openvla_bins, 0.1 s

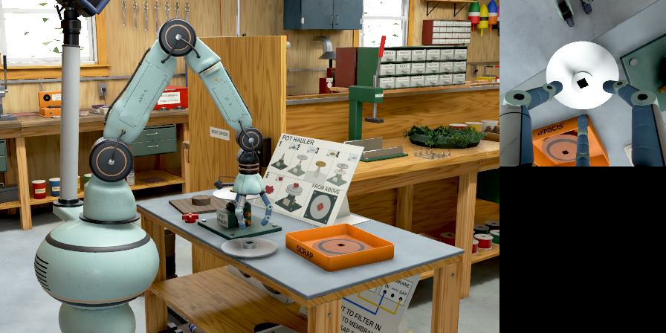R -2 163 1818, 0 98 21, 43 -19 88, 70, tips 0 -43 146, 37 21 147, -37 22 147. Base. Camera 615, -1 -98 -20

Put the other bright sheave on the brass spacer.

128 129 128 128 129 129 125 128 128 128 128 128 128 128 128 128 128 128 128
